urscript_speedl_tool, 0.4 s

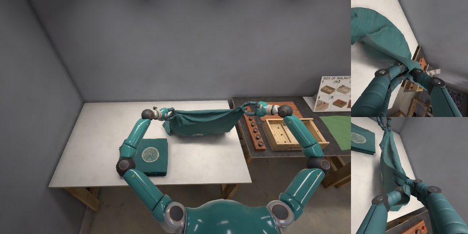R 418 816 775, -69 46 56, 23 -59 77, 0, tips 0 -5 144, 12 -2 145, -12 6 148. L -15 896 797, 63 56 55, 43 -83 35, 0, tips 0 5 146, 12 -3 146, -12 -6 148. Base. Camera 1201, 0 76 65, 100 1 0

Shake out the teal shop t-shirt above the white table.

speedl(in_tool([0.001, -0.002, 0.000, 0.01, 0.01, -0.01]), a=5) # right
rq_move(255) # right
set_thumb([0.000, 0.000, 0.000]) # right
set_index([0.000, 0.000, 0.000]) # right
set_middle([0.000, 0.000, 0.000]) # right
speedl(in_tool([0.000, 0.000, 0.000, 0.00, 0.00, 0.00]), a=5) # left
rq_move(255) # left
set_thumb([0.000, 0.000, 0.000]) # left
set_index([0.000, 0.000, 0.000]) # left
set_middle([0.000, 0.000, 0.000]) # left
set_base([0.000, 0.000, 0.000])
